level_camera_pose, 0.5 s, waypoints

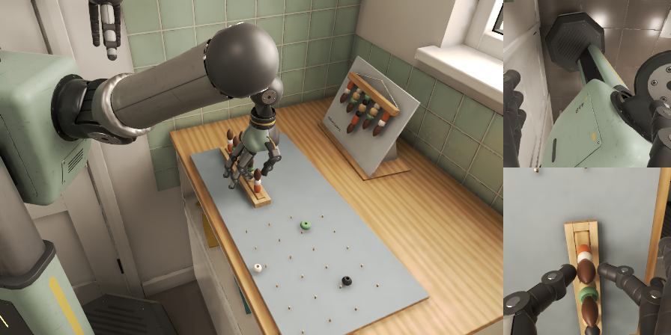R 20 625 760, -6 100 -2, -92 -6 -40, 21, tips 0 -20 144, 23 78 146, 0 18 146, -23 76 146. L -309 317 818, -7 98 -21, 38 -17 -91, 126, tips 0 76 145, 23 -74 147, 0 -74 147, -23 -74 147. Camera 728, 1 63 78, 100 -1 0
R505656440494600498408494460021t500500500i500500500m500500500r500500500 L423579454493598479538483409126t500500500i500500500m500500500r500500500

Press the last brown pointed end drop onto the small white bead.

R508646434494600498408494460064t500477500i500523485m500523500r500524486
